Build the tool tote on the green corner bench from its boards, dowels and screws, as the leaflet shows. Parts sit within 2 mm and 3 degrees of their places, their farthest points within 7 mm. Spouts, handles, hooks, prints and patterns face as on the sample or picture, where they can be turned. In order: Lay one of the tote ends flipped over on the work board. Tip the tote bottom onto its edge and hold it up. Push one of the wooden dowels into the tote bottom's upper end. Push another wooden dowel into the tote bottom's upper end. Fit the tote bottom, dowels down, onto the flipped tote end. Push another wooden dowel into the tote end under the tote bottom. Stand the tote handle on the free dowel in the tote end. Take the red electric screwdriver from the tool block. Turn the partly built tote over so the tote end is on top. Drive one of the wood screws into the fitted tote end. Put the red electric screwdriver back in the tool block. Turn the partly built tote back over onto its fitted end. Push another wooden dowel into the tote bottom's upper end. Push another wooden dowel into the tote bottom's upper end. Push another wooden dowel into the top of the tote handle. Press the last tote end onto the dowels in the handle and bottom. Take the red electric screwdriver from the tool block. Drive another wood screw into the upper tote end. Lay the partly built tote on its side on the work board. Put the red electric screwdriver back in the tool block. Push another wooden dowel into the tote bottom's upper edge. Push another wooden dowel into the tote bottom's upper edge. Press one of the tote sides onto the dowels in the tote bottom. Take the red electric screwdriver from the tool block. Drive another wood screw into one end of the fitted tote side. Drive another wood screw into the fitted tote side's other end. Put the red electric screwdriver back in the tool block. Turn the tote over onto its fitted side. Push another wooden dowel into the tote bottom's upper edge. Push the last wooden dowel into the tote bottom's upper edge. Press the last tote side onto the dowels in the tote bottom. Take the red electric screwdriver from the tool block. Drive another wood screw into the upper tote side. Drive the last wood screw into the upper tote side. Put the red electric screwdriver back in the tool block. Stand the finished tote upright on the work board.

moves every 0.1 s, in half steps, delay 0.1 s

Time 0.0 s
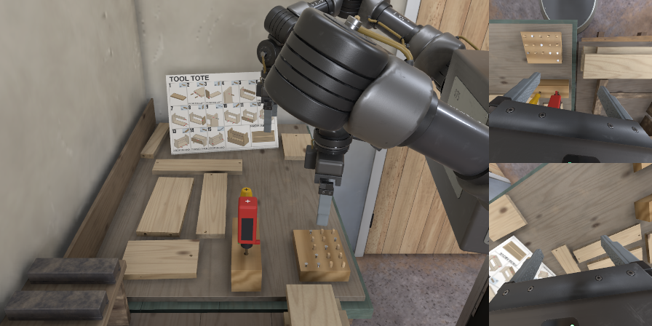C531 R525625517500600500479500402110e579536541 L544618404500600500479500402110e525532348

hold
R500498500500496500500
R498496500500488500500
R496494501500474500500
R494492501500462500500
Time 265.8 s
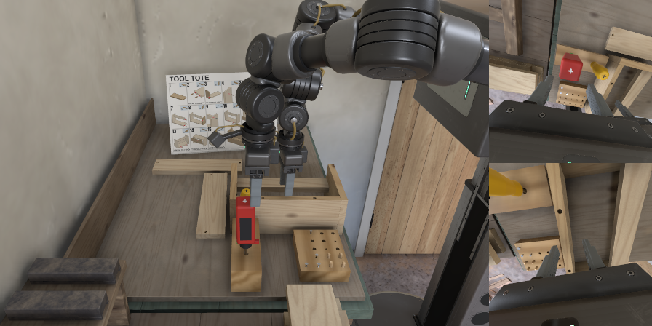C531 R532647462499600497483503599046e550552515 L513623420498600500500500600064e555531381

R445478566487428505500e494460575 L595538530502508498500
R445476566485426507500 L592552528502508498500
R445476566486426509500 L590556527500508498500
R446478568486426511500 L590560527500508498500
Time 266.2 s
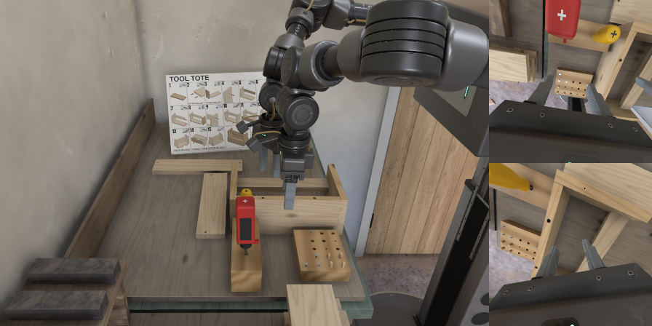C531 R521643475499599487438510578046e549544530 L532631426499600500506500600064e556532377

R445476566487426513500 L591558529500508498500
R445478566487428515500e506490562 L591558529500508498500
R448478561487432515500e506496556 L588556527500508498500
R455482553489440515500e505506550 L588558525502508500500e485544534
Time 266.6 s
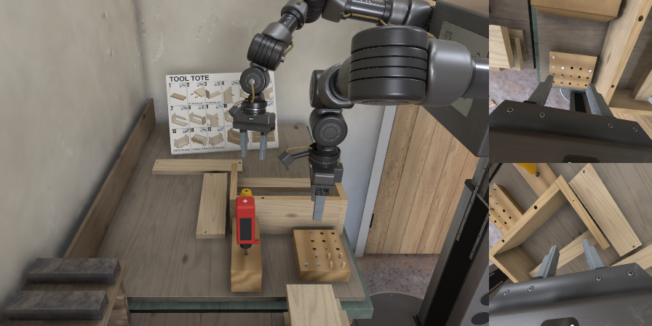C531 R510638489499597477407507536046e550540544 L550643431499600499512501599064e554541379

R463484543490452512500e504506536 L583554524502508500500
R474488530494466510500 L570544521
R484492520495476507500 L551532515500504498500
R494494510 L526516506
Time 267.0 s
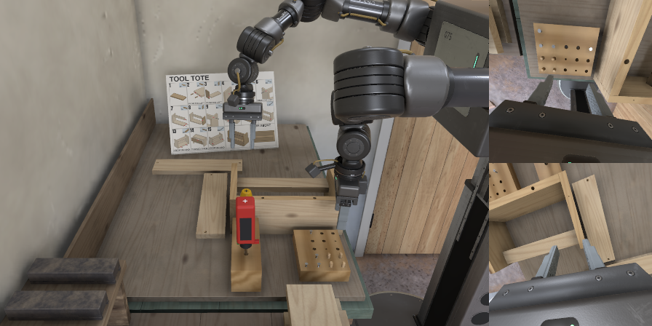C531 R503635497499596471400501506046e551541551 L566653436500600500516500599064e551550386

hold
R500500500
hold
hold
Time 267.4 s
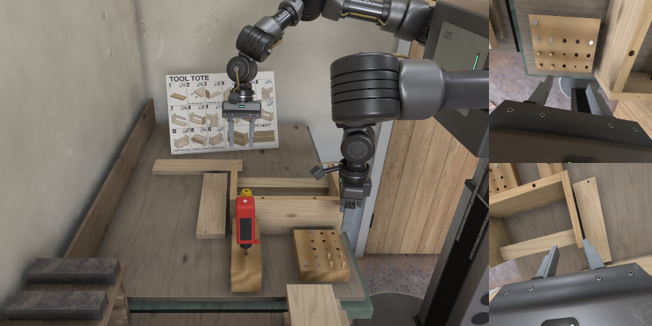C531 R503635498499595470400500503046e551540552 L568654436500600500517500599064e550552388

hold
hold
L500500498
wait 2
L500500500
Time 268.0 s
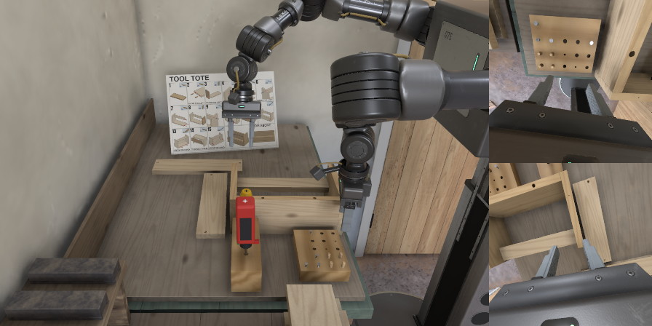C531 R503635498499595470400500503046e551540552 L568654436500600500517500599064e550552388

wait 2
B504500501
L500500500 B516500504
B530500509
B540500512
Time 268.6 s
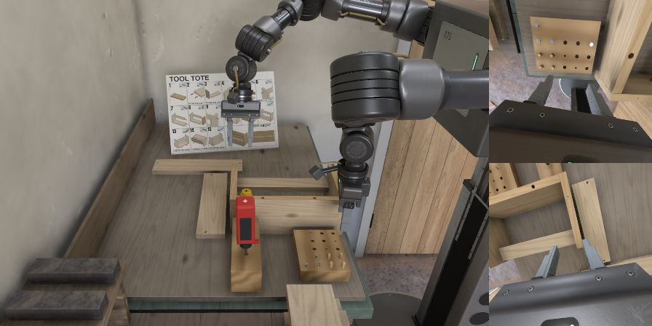C531 R501634497499595470400499503046e548540552 L566654436500600500516500599064e548552388

B540500512
B531500510
B515500505
hold
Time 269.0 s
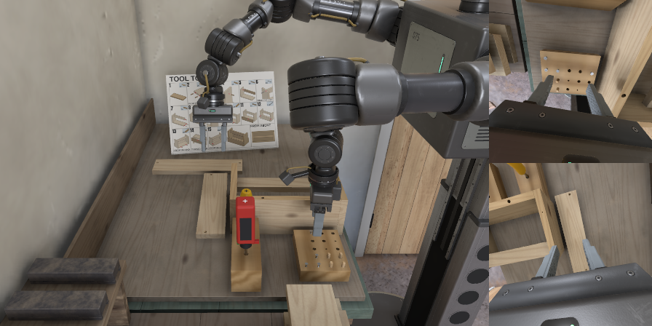C531 R483636492501595470400500500046e529540548 L550655433501600500514500599064e535552384

hold
hold
hold
hold
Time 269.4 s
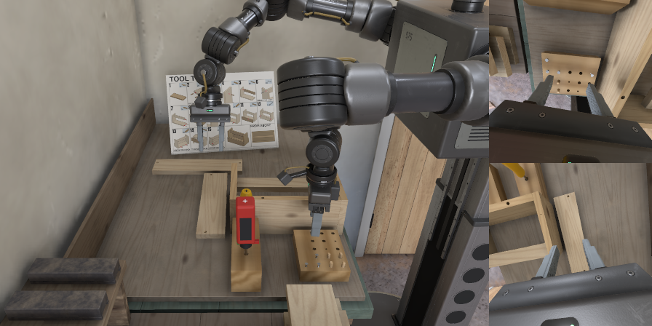C531 R483634491500595470400500499046e529539550 L550654432500600500513500599064e534552384

hold
hold
hold
hold
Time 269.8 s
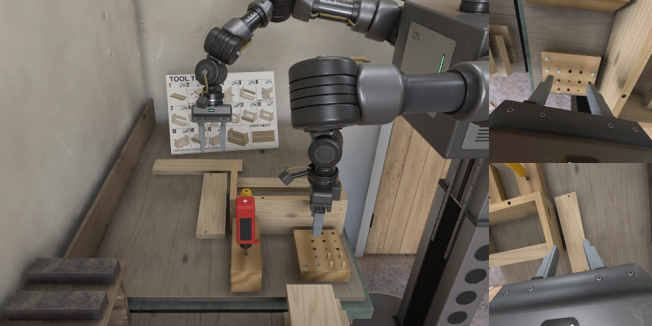C531 R482635491500595470400500499046e528540548 L549654432500600500513500599064e534552383

hold
R502502508500506500540 L504498499500500500460
R491514516502516498540 L496502499500500500460
R487524534503528497540 L494504499500500500460
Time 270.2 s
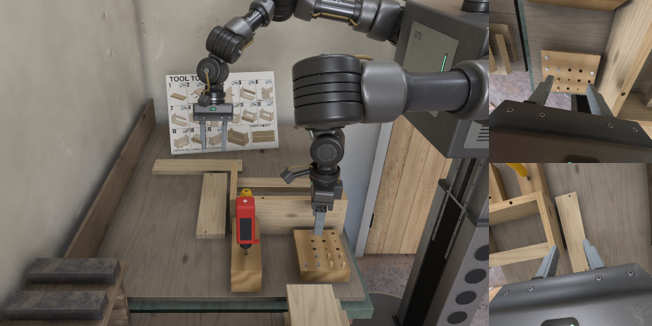C531 R483634492500595470400500500046e528540548 L550654432500600500513500599063e534552383

R488526548506540499540 L498500500500500500474
R490530564508552498535 L504498501
R490534572508562498500 L506498501
R485540579505568497500 L516504488500502500500
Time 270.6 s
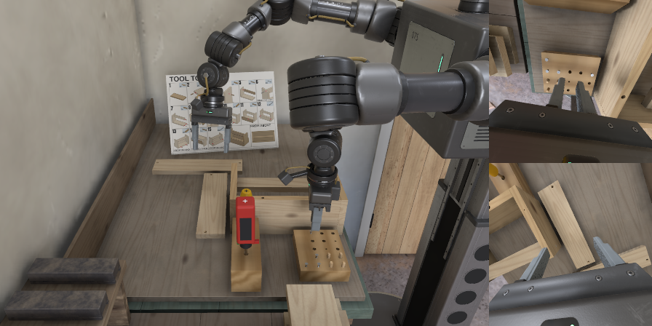C531 R480640501494596474404501527092e529544554 L549654432500600500513500599023e534552383

R482544582506570499500 L528510477500506500500
R482544582504570501500 L542524468500508500500
R483542580503570503500 L549538464500508500500
R484542584501572504500 L539544471
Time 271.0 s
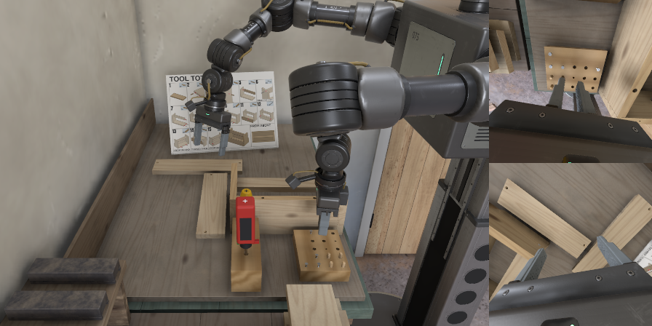C531 R477649517485597483427500569098e531551563 L554656429500600500516500599023e534555381

R484542582499570506500 L519540485
R482542584497570507500 L503526495
R483542578496566509500 L500512500
R483544563498554509500
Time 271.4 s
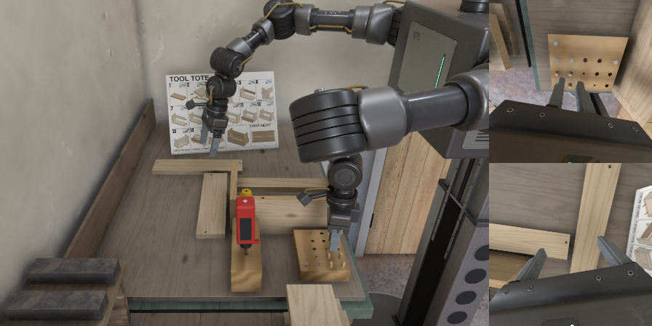C531 R473657534475597493469499595098e533559571 L559664424500600500518500598023e535563378

R486546546497538507500
R485546526498522502500e500530490
R486540509500510502500
R492526500 L498500500500502500500
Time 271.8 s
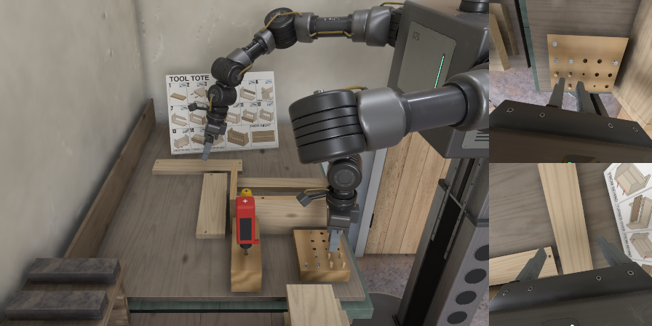C531 R470667545470596499499501600098e535567573 L559664425500600500518500598023e535563378

hold
hold
hold
R500498500
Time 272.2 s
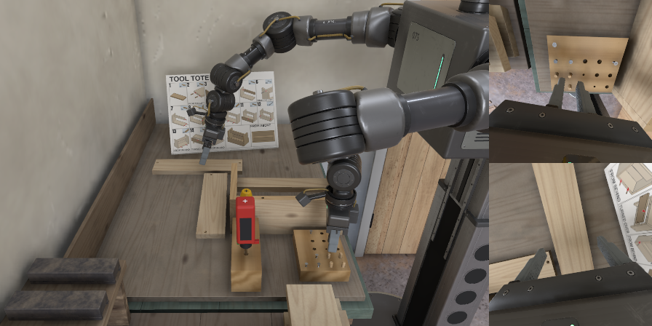C531 R469670545470595500500500600098e534569571 L559664425500600500519500598023e535563378

hold
L500500498
hold
hold
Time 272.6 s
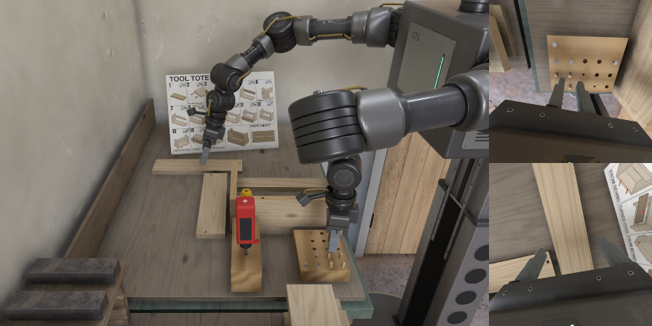C531 R469670545470595500500500600098e534569571 L559664425500600500519500598023e535563378

hold
L496516499
L491534498
L493540497
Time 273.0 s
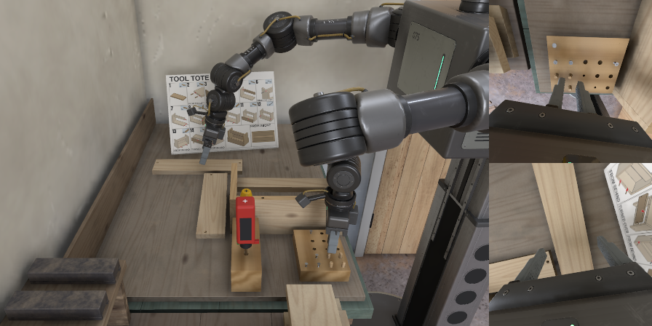C531 R469670545470595500500500600098e534569571 L559666424500600500519500598023e535564378

L498534498
L500522500
L500508500500500502500
hold
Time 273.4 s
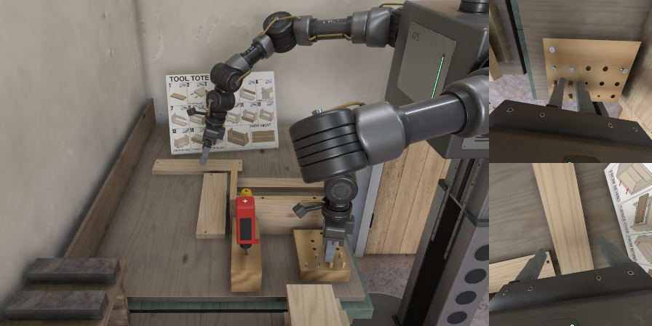C531 R469670544470595500500500600098e534569571 L558672424500600500519500598023e536570377

hold
L500500500
L500500500500500500478
hold
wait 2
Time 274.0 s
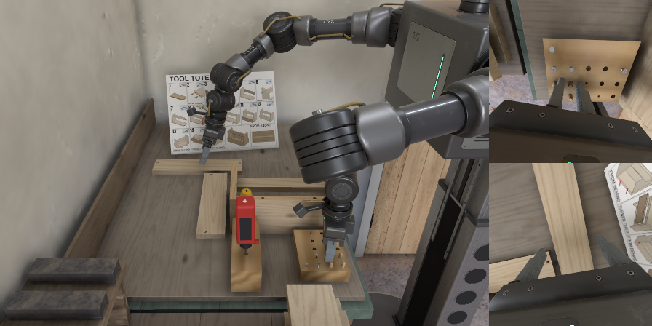C531 R469670545470595500500500600098e534569571 L558672424500600500519500598023e536570377

hold
hold
hold
hold
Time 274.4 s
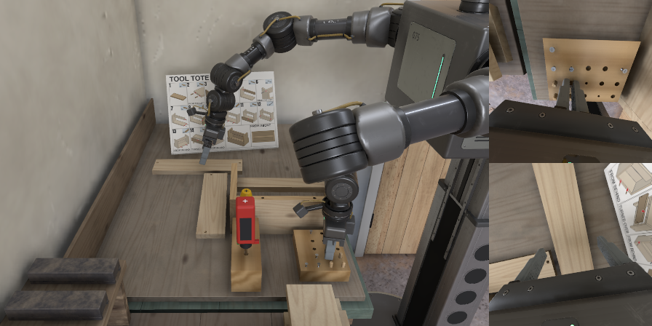C531 R469670545470595500500500600098e534569571 L558672424500600500519500598006e536570377

hold
L500482500e495476503
L498462502
L492444508
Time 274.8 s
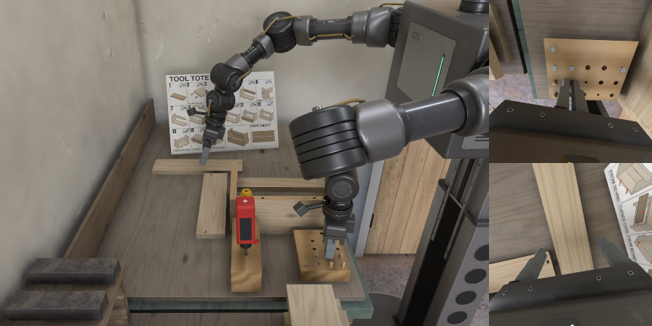C531 R469670545470595500500500600098e534569571 L558671424500600500519500598006e536569377

L480438519
L457440536
L436446553
L426450562
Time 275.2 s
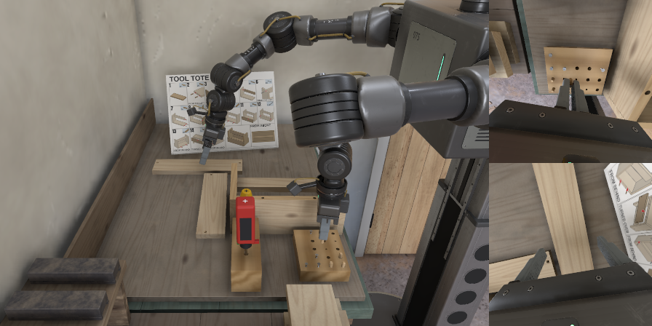C531 R469670544470595500500500600098e534569571 L554660428499600500519500598006e534558380

L424450562
R500500500 L426450562
L426452562
L426452562e498462554
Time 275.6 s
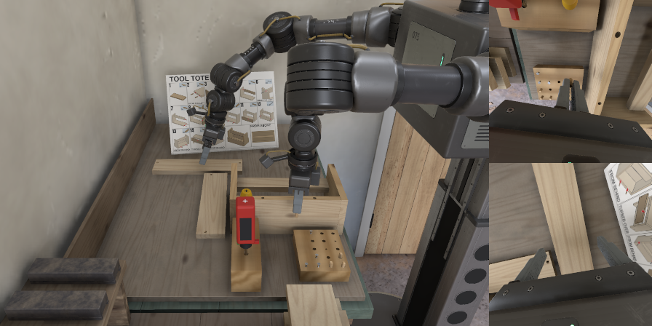C531 R469670545470595500500500600098e534569571 L536648442500600500519500598006e533548389

L427452559e500462553
L429456559e501470557
L434466554e501478551
L455490535
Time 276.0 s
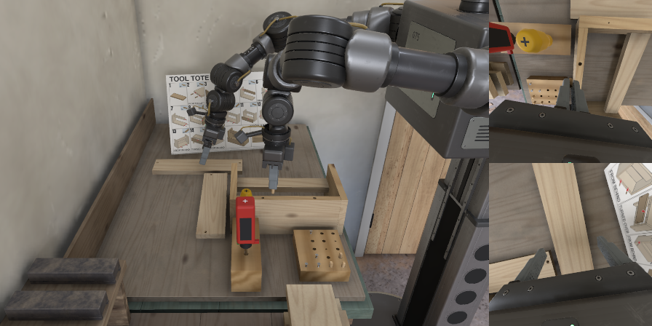C531 R469670545470595500500500600098e534569571 L522639454500600500519500598006e533541400

L477512517
L495518503
hold
hold
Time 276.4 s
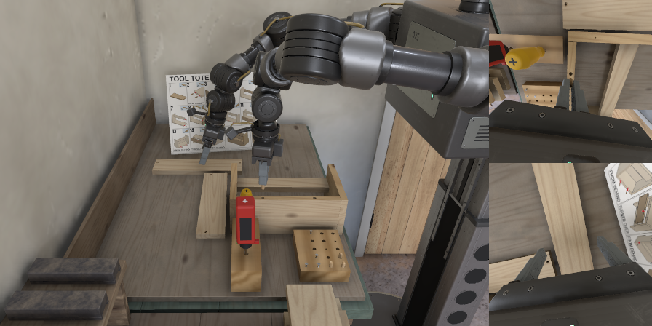C531 R469670545470595500500500600098e534569571 L517640458500600500519500598006e533542406

hold
hold
L500516502
L500530502
